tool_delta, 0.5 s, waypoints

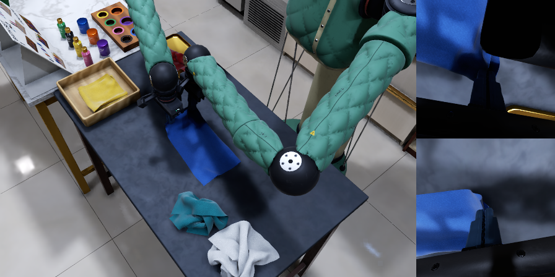R -128 1040 830, 2 100 1, -63 0 78, 2. L -55 1038 890, -11 99 -9, -63 0 78, 2. Base. Camera 1104, 0 81 58, 100 0 0

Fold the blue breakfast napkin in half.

R501500452501501500503 L509496453500500500504 B500500500
